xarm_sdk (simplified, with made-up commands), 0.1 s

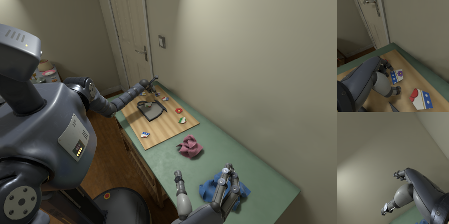R 498 -191 1255, 23 97 -5, 89 -19 41, 96, tips 15 -12 123, 21 106 124, 4 106 125, -13 107 122, -28 104 102. L 358 769 840, 46 14 -88, 28 -96 -1, 35, tips 15 -12 124, 15 -82 125, 6 -43 75, -10 -40 66, -21 -39 59. Camera 425 -370 1594, 2 76 -65, 100 -5 -3
right.set_servo_cartesian([498.4, -190.8, 1255.1, 96.4, -65.7, 160.9])
right.set_gripper_position(850)
right.move_thumb(14.9, -12.0, 123.1)
right.move_index(21.1, 105.6, 124.2)
right.move_middle(3.9, 106.3, 125.3)
right.move_ring(-12.6, 106.7, 121.6)
right.move_little(-28.1, 104.4, 102.2)
left.set_servo_cartesian([358.4, 769.0, 840.3, -179.6, -28.7, 16.2])
left.set_gripper_position(314)
left.move_thumb(14.7, -12.1, 124.3)
left.move_index(14.8, -81.6, 125.3)
left.move_middle(6.3, -43.4, 74.7)
left.move_ring(-10.1, -39.9, 66.0)
left.move_little(-21.0, -39.0, 59.2)

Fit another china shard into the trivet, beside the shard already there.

right.set_servo_cartesian([498.1, -191.4, 1255.1, 96.3, -65.7, 161.0])
left.set_servo_cartesian([366.5, 786.4, 835.2, -179.7, -29.1, 16.3])
left.set_gripper_position(317)
left.move_thumb(14.7, -11.6, 124.0)
left.move_index(14.8, -82.0, 125.3)
left.move_middle(6.3, -43.5, 74.9)
left.move_ring(-10.2, -40.6, 66.2)
left.move_little(-20.7, -39.2, 59.4)
